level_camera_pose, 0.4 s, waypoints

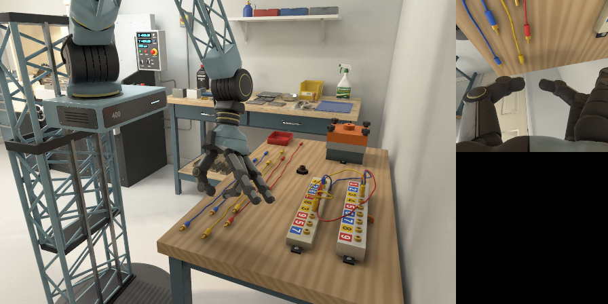R -24 363 671, -12 90 -41, 82 -14 -56, 25, tips 0 -25 158, 30 125 157, 0 23 160, -30 122 159. Base. Camera 1350, 0 35 94, 100 0 0
R494591418488590459582486444025t500500500i500500500m500500500r500500500 B500500500

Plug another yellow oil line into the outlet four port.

R488602416491585447590485460024t500499500r500504496
